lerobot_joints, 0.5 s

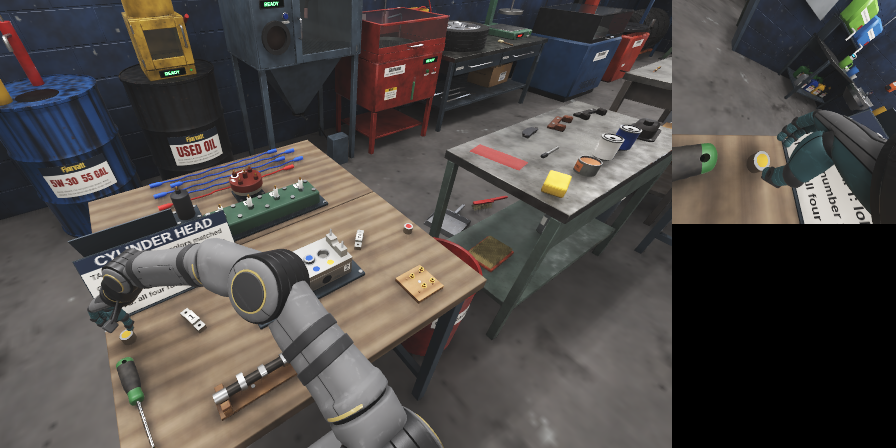R joints -3 60 39 64 -31 31 -8, 603 296 63, 0 0 -100, 71 71 0, 41, tips 13 13 104, 20 66 105, 5 66 105. Torso joints 535. Base. Camera 11 114 696, 64 -41 -65, -54 -84 0
{"j1.pos": -2.9, "j2.pos": 60.0, "j3.pos": 39.1, "j4.pos": 63.5, "j5.pos": -30.9, "j6.pos": 31.1, "j7.pos": -8.3, "grip.pos": 51, "thumb_x.pos": 12.6, "thumb_y.pos": 12.8, "thumb_z.pos": 104.3, "index_x.pos": 19.7, "index_y.pos": 66.0, "index_z.pos": 105.3, "middle_x.pos": 5.2, "middle_y.pos": 66.4, "middle_z.pos": 105.4, "t1.pos": 535.2, "forward.pos": 0.0, "left.pos": 0.0, "turn_left.pos": 0.0}

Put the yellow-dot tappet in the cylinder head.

{"j1.pos": -3.1, "j2.pos": 60.7, "j3.pos": 38.6, "j4.pos": 63.9, "j5.pos": -31.1, "j6.pos": 29.8, "j7.pos": -8.1, "grip.pos": 51, "thumb_x.pos": 12.2, "thumb_y.pos": 12.7, "thumb_z.pos": 104.2, "index_x.pos": 19.7, "index_y.pos": 66.2, "index_z.pos": 105.3, "middle_x.pos": 5.1, "middle_y.pos": 66.5, "middle_z.pos": 105.4, "t1.pos": 535.2, "forward.pos": -0.1, "left.pos": 0.0, "turn_left.pos": 0.0}
